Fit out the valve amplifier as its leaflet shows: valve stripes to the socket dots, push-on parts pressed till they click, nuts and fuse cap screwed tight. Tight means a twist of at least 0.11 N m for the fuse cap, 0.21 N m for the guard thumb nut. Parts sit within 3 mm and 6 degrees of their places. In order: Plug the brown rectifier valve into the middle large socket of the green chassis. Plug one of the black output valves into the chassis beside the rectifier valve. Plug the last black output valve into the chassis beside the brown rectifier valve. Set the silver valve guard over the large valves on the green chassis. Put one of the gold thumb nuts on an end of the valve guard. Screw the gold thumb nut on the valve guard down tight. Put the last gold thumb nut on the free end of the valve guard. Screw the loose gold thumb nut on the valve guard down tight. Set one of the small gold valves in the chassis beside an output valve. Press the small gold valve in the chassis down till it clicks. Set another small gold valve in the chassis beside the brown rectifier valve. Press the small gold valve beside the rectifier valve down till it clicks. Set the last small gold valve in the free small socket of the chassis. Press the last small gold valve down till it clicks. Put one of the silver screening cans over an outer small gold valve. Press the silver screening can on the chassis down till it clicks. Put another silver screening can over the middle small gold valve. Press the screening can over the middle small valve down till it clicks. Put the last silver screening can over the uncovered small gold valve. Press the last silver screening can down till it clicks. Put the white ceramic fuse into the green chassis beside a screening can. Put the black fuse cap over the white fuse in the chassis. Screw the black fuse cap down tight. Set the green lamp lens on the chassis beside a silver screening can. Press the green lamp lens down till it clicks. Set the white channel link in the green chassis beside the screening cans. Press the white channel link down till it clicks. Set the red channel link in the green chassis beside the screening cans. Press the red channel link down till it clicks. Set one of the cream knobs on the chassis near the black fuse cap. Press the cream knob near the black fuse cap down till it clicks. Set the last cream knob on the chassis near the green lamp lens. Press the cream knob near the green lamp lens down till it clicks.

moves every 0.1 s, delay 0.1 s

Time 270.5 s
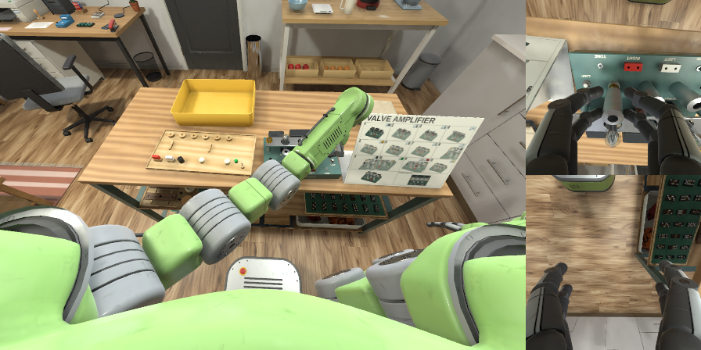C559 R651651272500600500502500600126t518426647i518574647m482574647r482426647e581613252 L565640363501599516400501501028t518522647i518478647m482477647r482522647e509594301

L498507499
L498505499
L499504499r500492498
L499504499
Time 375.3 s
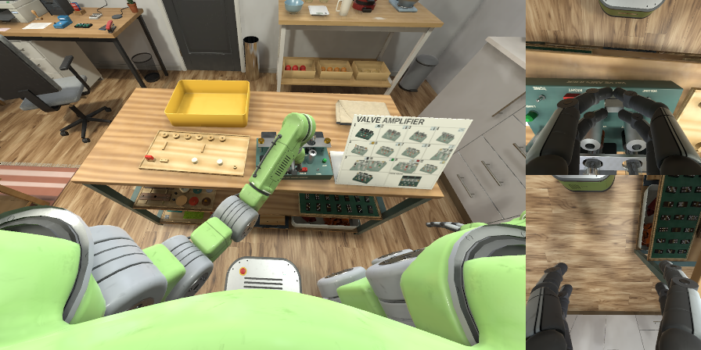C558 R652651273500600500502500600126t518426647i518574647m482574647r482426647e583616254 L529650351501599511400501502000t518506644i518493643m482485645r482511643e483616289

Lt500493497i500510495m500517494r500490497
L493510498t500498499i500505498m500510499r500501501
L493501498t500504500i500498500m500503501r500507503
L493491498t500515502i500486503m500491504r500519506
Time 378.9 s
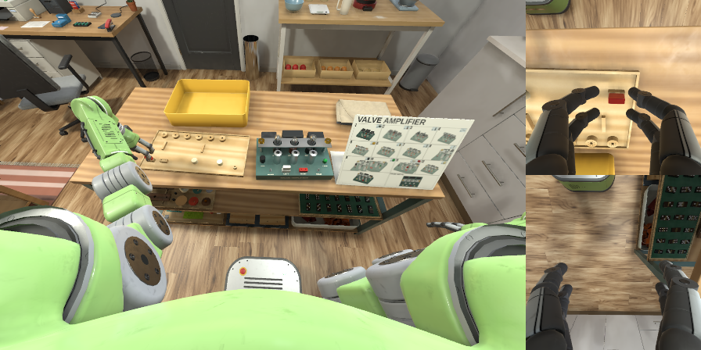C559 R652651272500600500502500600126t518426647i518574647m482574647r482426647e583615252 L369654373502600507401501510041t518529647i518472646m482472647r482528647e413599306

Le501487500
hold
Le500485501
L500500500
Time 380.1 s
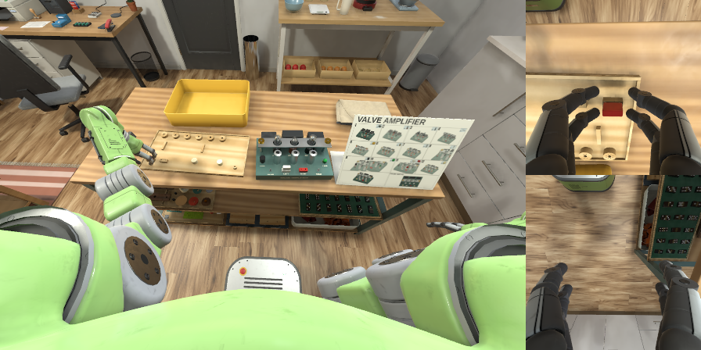C559 R652651272500600500502500600126t518426647i518574647m482574647r482426647e583615252 L368662373501600508401500510041t518529647i518472646m482472646r482528646e412602305

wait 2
Lt500494500i500505500m500505500r500495500
hold
Lt500494500m500505500
Lt500497499i500503499m500503499r500497499
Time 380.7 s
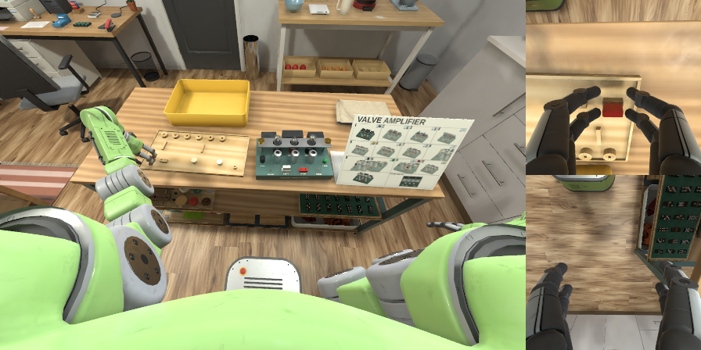C559 R652651272500600500502500600126t518426647i518574647m482574647r482426647e583615253 L368662373501600508401500510033t518524647i518475646m482475647r482525647e412602305

Lt500491497i500512497m500512497r500488497
Lt500498500i500502500m500502500r500498500
Lt500495499i500507499m500509498r500491498
Lt500505502i500495502m500501501r500500501
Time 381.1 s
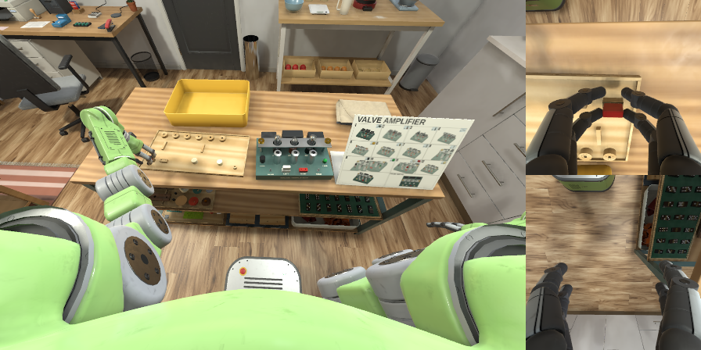C559 R652651272500600500502500600126t518426647i518574647m482574647r482426647e583615253 L368662373501600508401500510018t518517645i518483645m482478646r482522646e412602305

L501498499t500504501
L501496499r500499500
L500492499
L500486499m500502499
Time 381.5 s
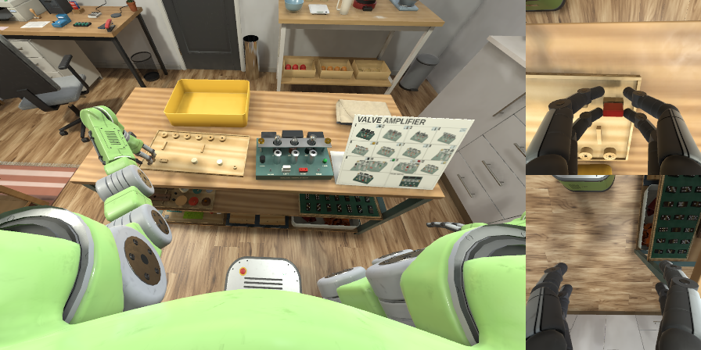C559 R652651272500600500502500600126t518426647i518574647m482574647r482426647e583615252 L368662373501600508401500510027t518521647i518479647m482477647r482523647e413602305

L500480499
L500477499r500497500
L500481499500501500500m500503499r500497499
L501490499
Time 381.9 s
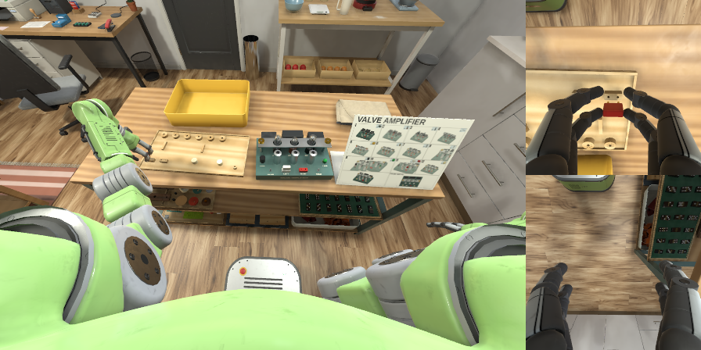C559 R652651272500600500502500600126t518426647i518574647m482574647r482426647e583615252 L368654374501600509401500510028t518522647i518478647m482477647r482523647e412600305

Lr500497499
hold
Lr500497499
L500499498
L508489498m500504499r500496499
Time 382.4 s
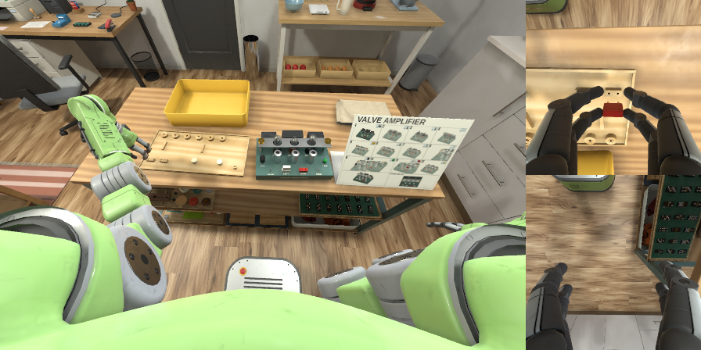C559 R652651272500600500502500600126t518426647i518574647m482574647r482426647e583615252 L369652374501600508401500511028t518522647i518478647m482477647r482523647e412599306

L519476498500499500500
L533472497
L545477496
L552484496
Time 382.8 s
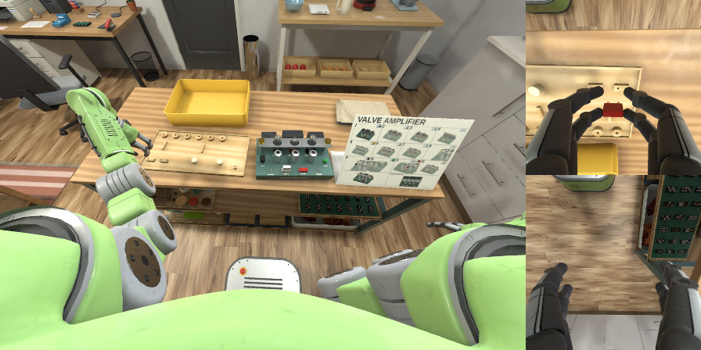C559 R652651272500600500502500600126t518426647i518574647m482574647r482426647e583615252 L376644373500600509400499510028t518522647i518478647m482477647r482522647e417599304

L553488497r500496499
L553490496499499499500m500505499
L553491495
L554492495
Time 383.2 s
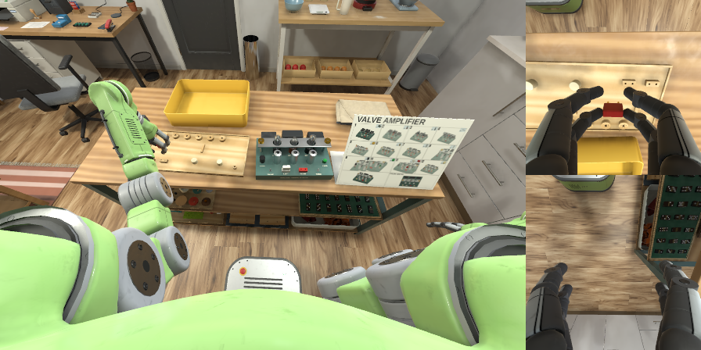C559 R652651272500600500502500600126t518426647i518574647m482574647r482426647e583615253 L398639371500600509400499509028t518522647i518478647m482477647r482522647e429603300

L554493495499499499500r500495499
L554494495m500505498
L554495494
L554496493500499499500
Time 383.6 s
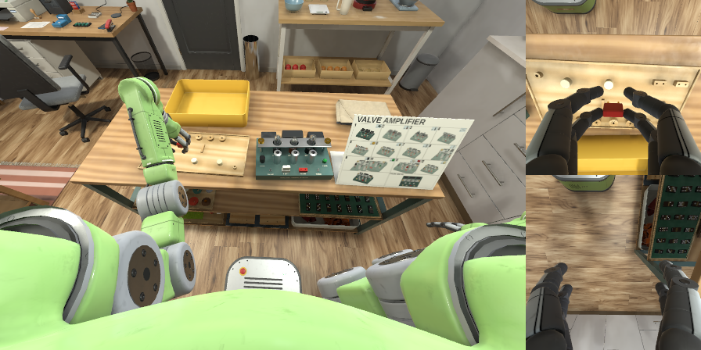C559 R652651272500600500502500600126t518426647i518574647m482574647r482426647e583615253 L421636369500600509400499508028t518522647i518478647m482478647r482522647e440605295

L553496493
L553497493m500505499
L553498492r500494499
L553499492499499499500
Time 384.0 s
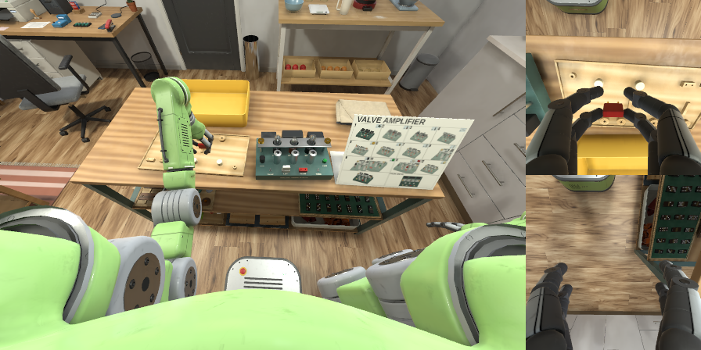C559 R652651273500600500502500600126t518426647i518574647m482574647r482426647e583615253 L444634366500600509400499507028t518522647i518478647m482478646r482523647e449606291

L553499492
L552499491500499499500r500494498
L552499491
L552499491500499499500
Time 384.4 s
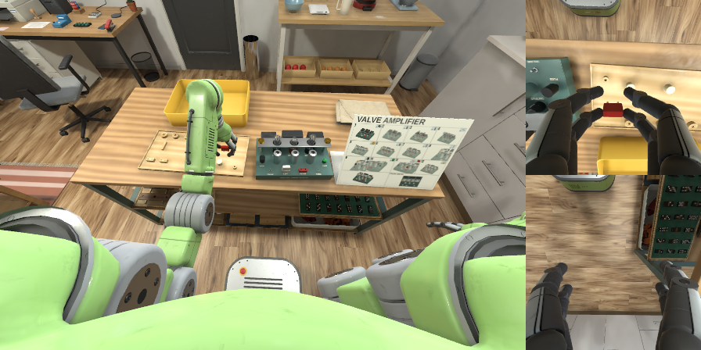C559 R652651273500600500502500600126t518426647i518574647m482574647r482426647e582615253 L467634362500600509400499505028t518522647i518478647m482478647r482522647e458606288

L552500492m500506499
L551500492500499499500
L551500492
L552499492500499499500
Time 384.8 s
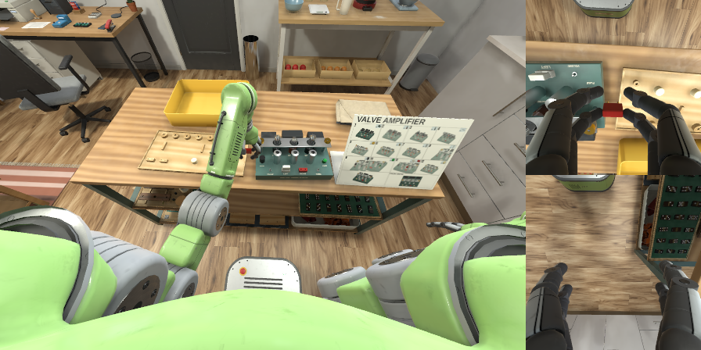C559 R652651273500600500502500600126t518426647i518574647m482574647r482426647e582615253 L490634359500600509400499504028t518522647i518478647m482477647r482522647e466605288

L552499492
L552499492m500507498
L552499492500499499500
L551500492
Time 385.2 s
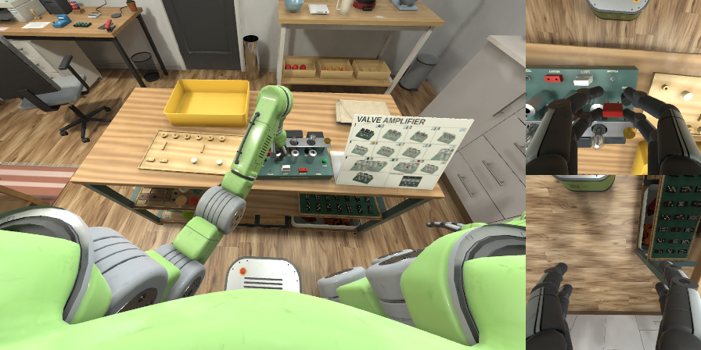C559 R652651273500600500502500600126t518426647i518574647m482574647r482426647e582615253 L513634355500600508400499503028t518522647i518478647m482477647r482522647e477605291

L551502492
L548507493
L544513494501499499500m500507498
L533522495
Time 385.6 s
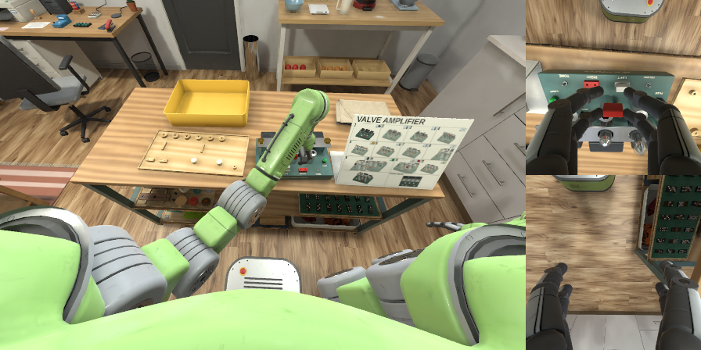C559 R652651273500600500502500600126t518426647i518574647m482574647r482426647e582615253 L536636352499600508400499501028t518522647i518478647m482478647r482522647e490605294

L521529497
L509522498
L502509499m500507498
Lr500494498
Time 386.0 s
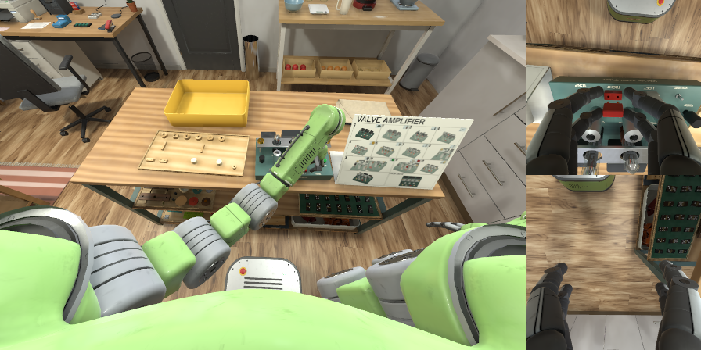C559 R651651272500600500502500600126t518426647i518574647m482574647r482426647e582615253 L546646350499600508400499501028t518522647i518478647m482478647r482522647e496610294

hold
hold
hold
hold
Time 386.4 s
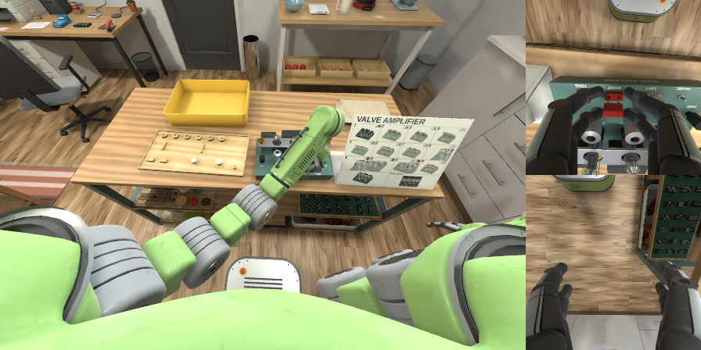C559 R652651273500600500502500600126t518426647i518574647m482574647r482426647e582615253 L547647351500600508400500501028t518522647i518478647m482478647r482522646e496611294

L498499499
Lm500508498r500493498
L498499499
hold
hold
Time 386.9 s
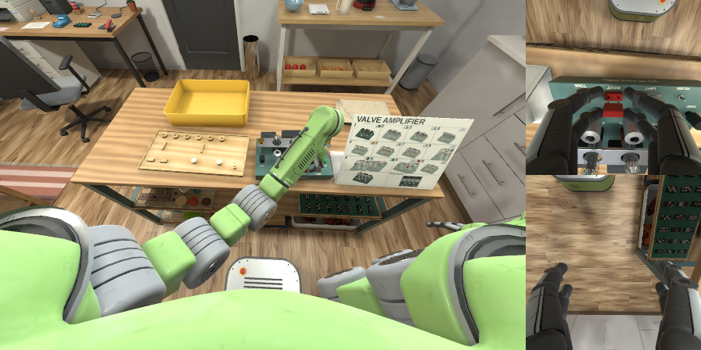C559 R652651273500600500502500600126t518426647i518574647m482574647r482426647e582615253 L546647351500600508400500501028t518522647i518478647m482478647r482522646e495611294

L499502498499501500500
L499505497
L498506498
L498505499
L499505499
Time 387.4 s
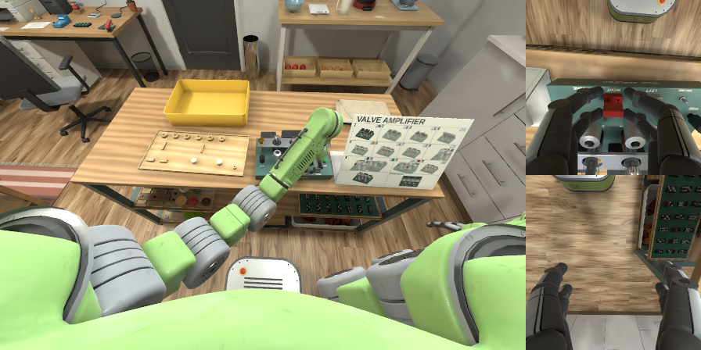C559 R652651273500600500502500600126t518426647i518574647m482574647r482426647e582615253 L546649350500600508400500502028t518522647i518478647m482478647r482522646e495612293

L499504499
L499504499
L499503499
L499501499
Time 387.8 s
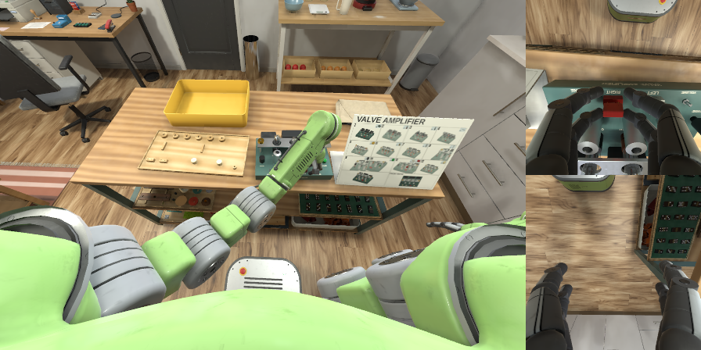C559 R652651273500600500502500600126t518426647i518574647m482574647r482426647e582615253 L546651350500600507400500501028t518522647i518478647m482478647r482522646e495613293

Lr500492499
hold
L499499499
Lr500492498
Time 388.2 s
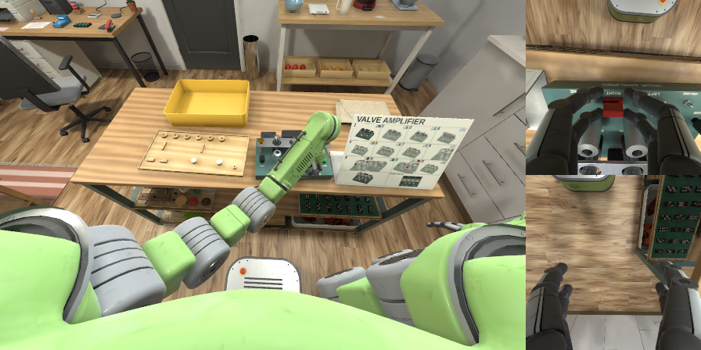C559 R652651273500600500502500600126t518426647i518574647m482574647r482426647e582615253 L546651350500600507400500502028t518522647i518478647m482478647r482522647e495613293

hold
hold
Lt500505500i500495500m500502498r500498498
Lm500501498r500499497
Lm500500499r500500498
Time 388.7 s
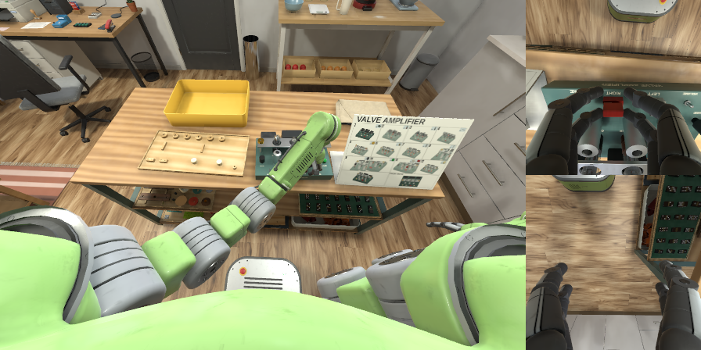C559 R652651273500600500502500600126t518426647i518574647m482574647r482426647e582615253 L546652350500600507400500502029t518523647i518477647m482478647r482522647e495613293

Lm500499499r500500498
Lr500501500
Lm500498500r500501500
L499497499r500502501
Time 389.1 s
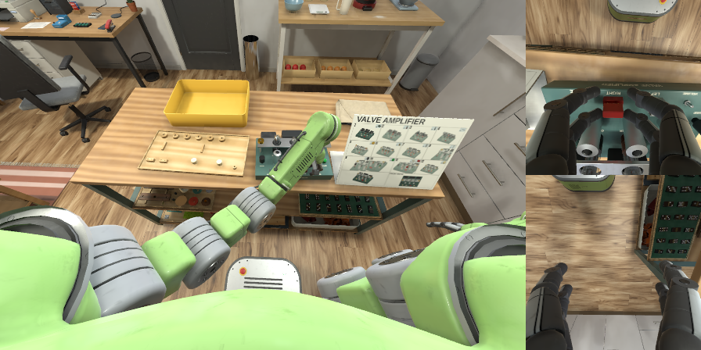C559 R652651273500600500502500600126t518426647i518574647m482574647r482426647e582615253 L546652350500600507400500501038t518527647i518473647m482476645r482523645e495613293

L499495499m500497501r500503501
L499492498
L499490498501500500500m500498501
L499491498
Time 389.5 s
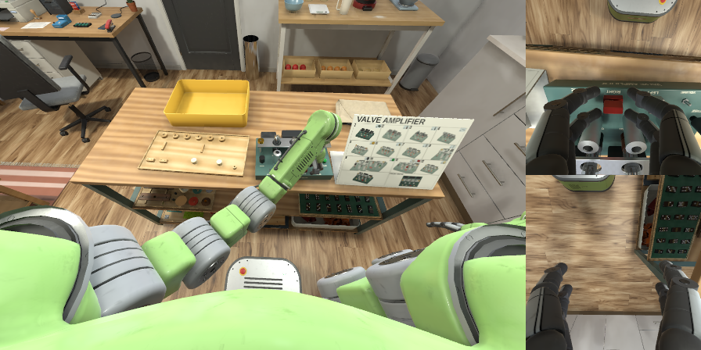C559 R652651273500600500502500600126t518426647i518574647m482574647r482426647e582615253 L546650350500600508400500502038t518527647i518473647m482474646r482526646e495612293

hold
hold
hold
hold
